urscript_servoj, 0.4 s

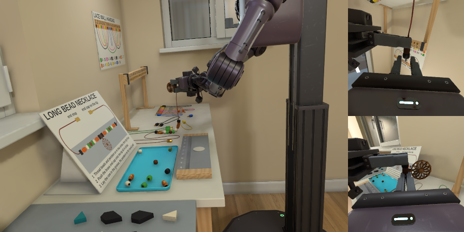R joints -28 49 -15 107 -2 32 -150, 431 -175 216, 71 71 1, 71 -71 -1, 4. L joints 35 21 -98 100 44 -16 35, 433 -168 263, 71 -71 -3, 71 71 -4, 23. Torso joints 835. Base. Camera 305 1141 417, 11 -96 -24, -99 -9 -8
servoj([-0.4912, 0.8577, -0.2692, 1.8667, -0.0390, 0.5629, -2.6110]) # right
rq_move(246) # right
servoj([0.6093, 0.3616, -1.7139, 1.7418, 0.7752, -0.2717, 0.6028]) # left
rq_move(202) # left
set_torso([0.835])
set_base([0.000, 0.000, 0.0000])

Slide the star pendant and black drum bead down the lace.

rq_move(255) # right
servoj([0.6101, 0.3627, -1.7145, 1.7496, 0.7795, -0.2728, 0.5914]) # left
